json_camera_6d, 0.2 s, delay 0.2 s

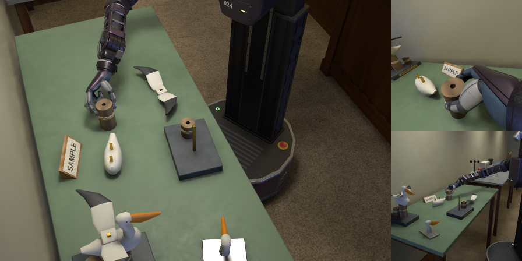R -276 -67 1366, 36 93 3, -89 35 -30, 42, tips 13 13 105, 20 67 105, 5 68 105, -8 34 50, -18 33 45. Base. Camera 1875, 0 -64 -76
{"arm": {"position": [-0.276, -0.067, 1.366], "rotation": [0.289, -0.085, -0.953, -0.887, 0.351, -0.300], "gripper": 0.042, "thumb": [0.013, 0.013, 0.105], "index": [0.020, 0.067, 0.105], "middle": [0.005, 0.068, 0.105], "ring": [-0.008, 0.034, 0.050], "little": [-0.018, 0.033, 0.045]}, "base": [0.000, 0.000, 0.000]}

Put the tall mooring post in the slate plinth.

{"arm": {"position": [-0.247, -0.085, 1.322], "rotation": [0.321, -0.100, -0.942, -0.857, 0.392, -0.334], "gripper": 0.027, "thumb": [0.014, 0.031, 0.101], "index": [0.019, 0.058, 0.104], "middle": [0.005, 0.058, 0.103], "ring": [-0.008, 0.035, 0.048], "little": [-0.018, 0.034, 0.044]}, "base": [0.000, 0.000, 0.000]}
